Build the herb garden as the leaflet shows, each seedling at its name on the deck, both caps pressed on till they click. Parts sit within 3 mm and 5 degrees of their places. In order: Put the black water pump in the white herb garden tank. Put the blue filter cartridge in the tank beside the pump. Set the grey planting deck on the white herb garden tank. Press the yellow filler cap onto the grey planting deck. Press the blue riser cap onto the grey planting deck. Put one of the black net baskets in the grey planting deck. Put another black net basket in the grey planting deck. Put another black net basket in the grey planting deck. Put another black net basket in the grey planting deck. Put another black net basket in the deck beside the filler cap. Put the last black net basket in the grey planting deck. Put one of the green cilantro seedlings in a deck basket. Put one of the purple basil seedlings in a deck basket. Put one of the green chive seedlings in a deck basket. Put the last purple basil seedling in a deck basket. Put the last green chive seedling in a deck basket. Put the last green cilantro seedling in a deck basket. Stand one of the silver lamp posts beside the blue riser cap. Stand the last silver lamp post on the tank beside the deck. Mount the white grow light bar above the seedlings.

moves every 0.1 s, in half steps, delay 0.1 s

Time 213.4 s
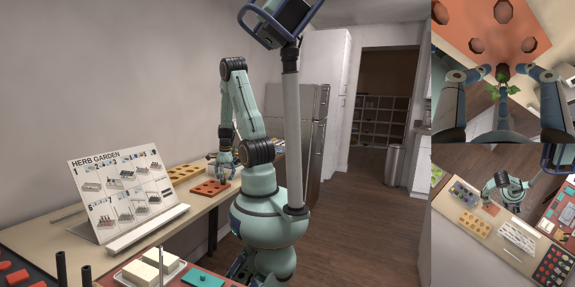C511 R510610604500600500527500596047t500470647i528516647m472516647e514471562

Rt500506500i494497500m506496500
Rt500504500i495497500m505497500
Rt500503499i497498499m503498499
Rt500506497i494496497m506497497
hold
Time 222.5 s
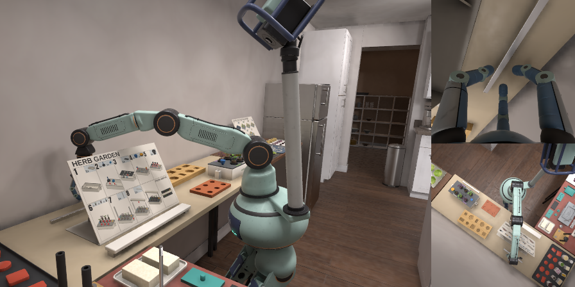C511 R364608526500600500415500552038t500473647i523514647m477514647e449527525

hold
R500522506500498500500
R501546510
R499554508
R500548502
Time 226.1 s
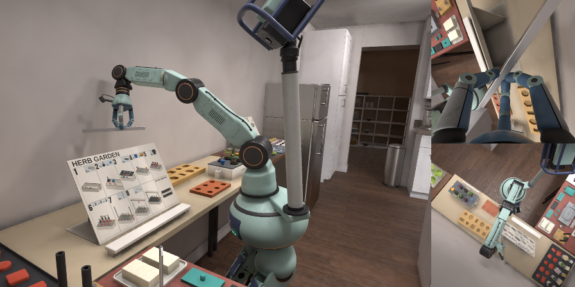C511 R397536553509590457490543590008t500485646i505509643m495509643e471494549

R581442546479544486500
R581454546479546488500
R581460546479546488500
R581470546479544488500
R581480546479544488500
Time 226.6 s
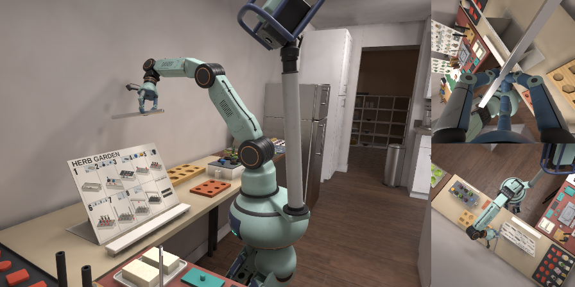C511 R418521565495579439532559574008t500485646i505509643m495509643e491478552

R581488548479544488500
R581496548479544490500
R578502550479544492500
R571506546479540492500
R544504527486524495500
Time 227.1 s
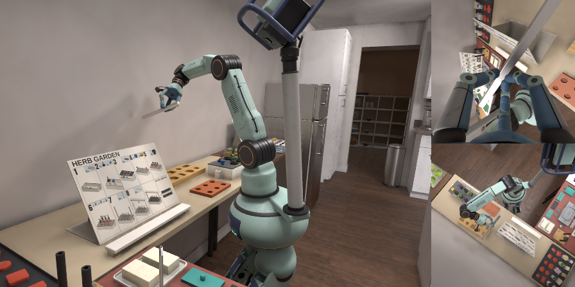C511 R439518578473566430563567540008t500485646i505509643m495509643e507470551

R513502509496508498500
hold
hold
hold
hold
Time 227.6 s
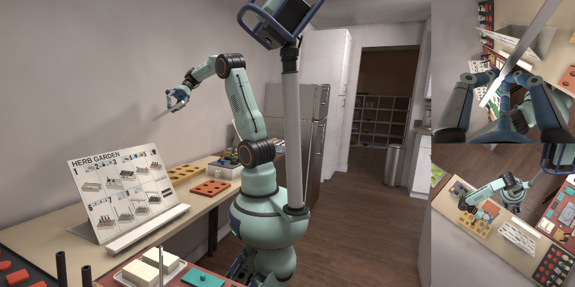C511 R445518582466563430568568528008t500485646i505509643m495509643e510469551

R531506520490518497500
R559514541480538494500
R570518550476544496500
R568520549474544496500
R563522547476544496500
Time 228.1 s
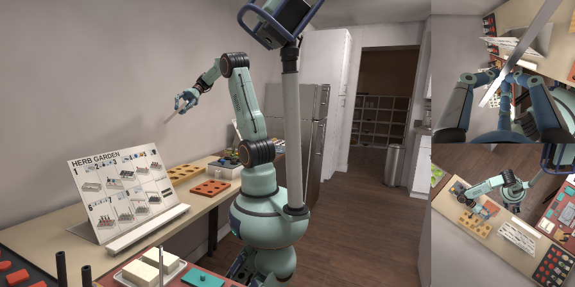C511 R455520589452555432573568503008t500485646i505509643m495509643e515468552

R563524545476544496500
R561526545476542498500
R557528544474542500500
R555528544474544500500
R553528544476544502500
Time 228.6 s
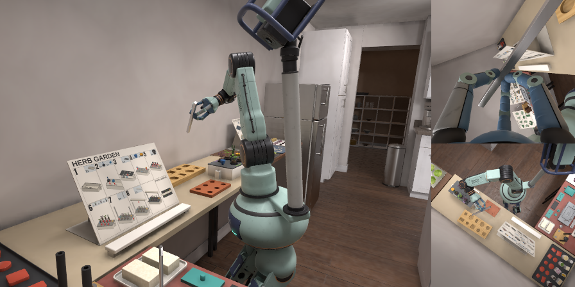C511 R471527602426541446566562457008t500485646i505509643m495509643e523467556

R553530542476544504500
R551532542474544504500
R547532542476544504500
R545532540475542506500
R545532540475544508500
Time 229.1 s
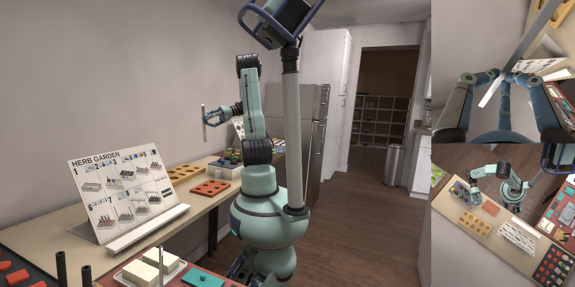C511 R484535614408528473538549421008t500485646i505509643m495509643e530468561

R543532539475544510500
R541534539475544510500
R537536537477542510500
R535536535479544512500
R533538535479544514500
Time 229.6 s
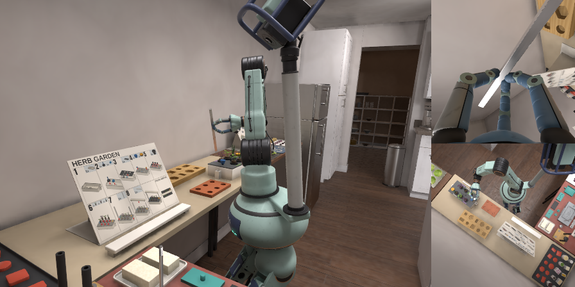C511 R496544626402516508497529404008t500485646i505509643m495509643e537470566

R530540532479544516500
R526542528479544518500
R519544519481542519500
R511542513483538517500
R506526506489524509500
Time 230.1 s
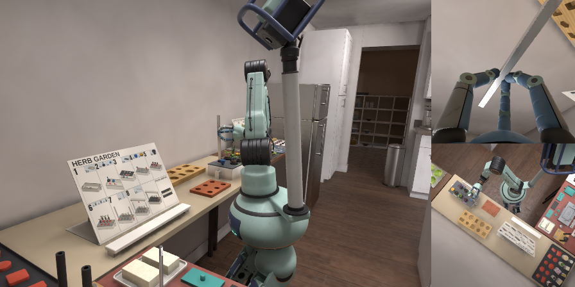C511 R503554635411506545456506411008t500485646i505509643m495509643e541473573

hold
hold
R500500500
hold
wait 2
R496522498502508502500
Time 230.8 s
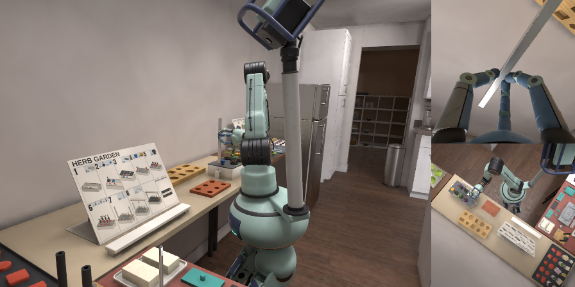C511 R504558636416504554446500416008t500485646i505509643m495509643e540474575

R492542495502512502500
R494548498502508502500
R498544500
R500528500
hold
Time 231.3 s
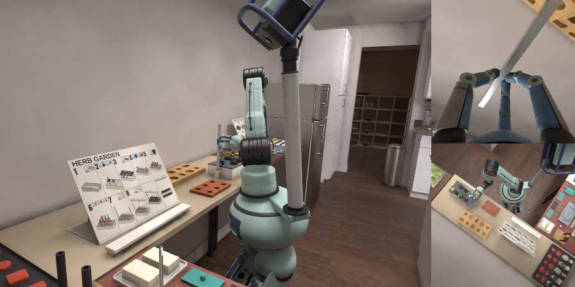C511 R503567636419502559441500419008t500485646i505509643m495509643e540481585

hold
hold
hold
R502502502
R502504502500502500500
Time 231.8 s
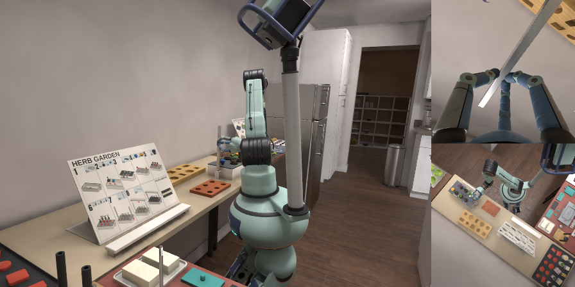C511 R503568636419502559441500419008t500485646i505509643m495509643e541482586

R500506500
R500508500
R500512500
R500516500
R500512500
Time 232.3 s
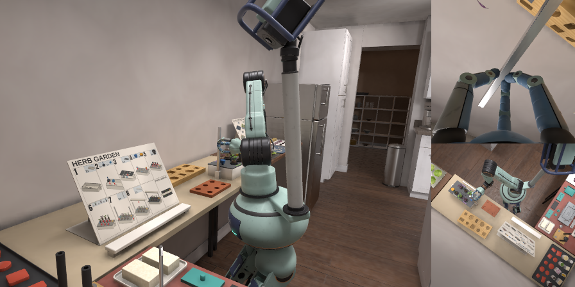C511 R503571636419502559441500419008t500485646i505509643m495509643e541484588

hold
hold
hold
hold
R500510500
R500520500500498500500
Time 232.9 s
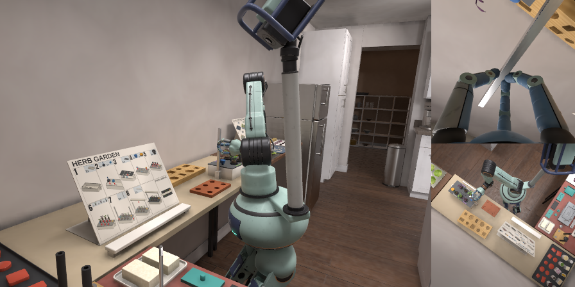C511 R503572636419502559441500419008t500485646i505509643m495509643e541485589

R500528500
R500532500
R500528500
R500522500
R500514498
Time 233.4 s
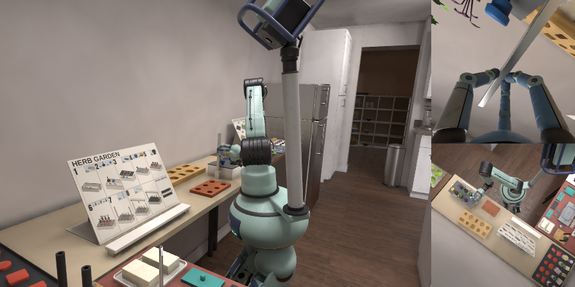C511 R503579636419502559441500419008t500485646i505509643m495509643e543491596

R500508498500500498500
hold
hold
hold
Rt500515492i488490491m512490491
Rt500499500i499500500m501500500
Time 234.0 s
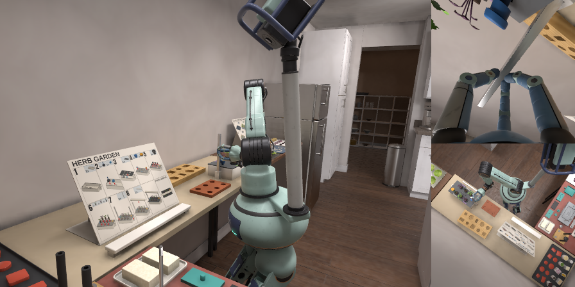C511 R504580636419502559441501419008t500485646i504509643m494509643e543493597

Rt500498500i502501500m498501500
Rt500496500i504502500m497502500
Rt500491500i511504501m491504501
Rt500486499i516505502m486505502
Rt500490500i515504503m487504503
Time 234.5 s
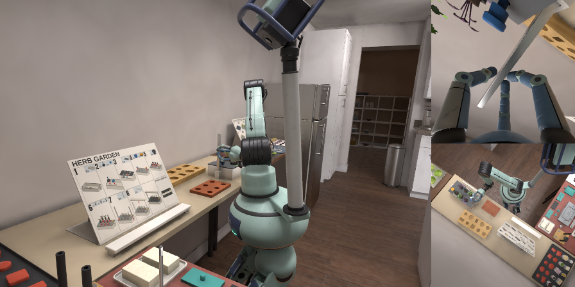C511 R504581636419503559441501419023t500477647i512512644m487512644e543493597

Rt500496500i510502502m491502502
Ri506501501m495501501
Rm497500500
Rm498500500
hold
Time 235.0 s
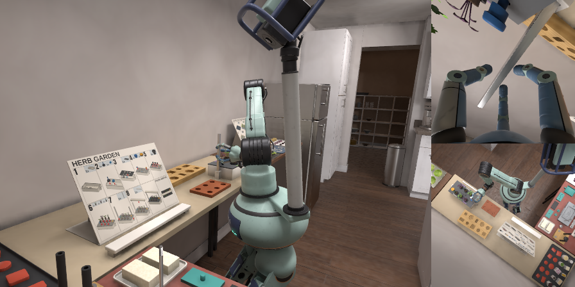C511 R504581636419503559441501419043t500470647i525515646m475515646e543493597

hold
hold
hold
R513500491t500503499i498498499m502499499
R525500484502498498500t500509497i490494496m510494496
